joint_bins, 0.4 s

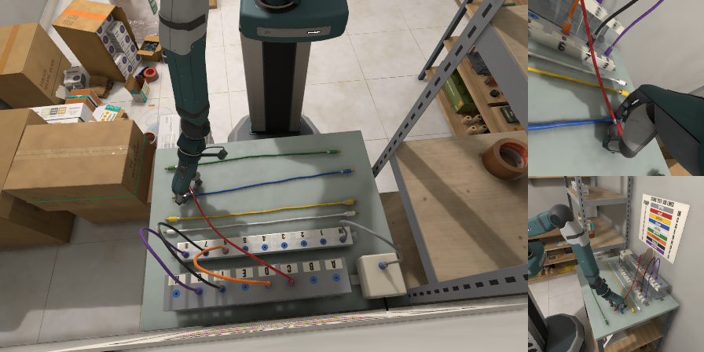R joints 30 61 106 -26 3, 545 -262 2, 5 1 -100, 84 -54 4, 10, tips 17 29 106, 17 65 108, 7 44 74. Torso joints 707. Base. Camera 884 -10 827, -44 -3 -90, -1 100 -3

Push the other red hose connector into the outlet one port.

128 128 128 128 128 6 129 132 128 129 122 128 128 128 128 128 128 128 128
